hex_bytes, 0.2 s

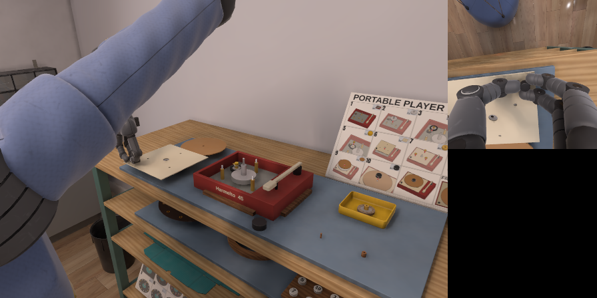R -343 455 1002, 4 100 0, -62 2 79, 1, tips 0 -14 158, 15 15 160, -15 4 159. Base. Camera 506, -1 39 92, 100 3 0

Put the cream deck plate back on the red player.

7FC80F7B782A774804FFC800800800800800800800800800800800800
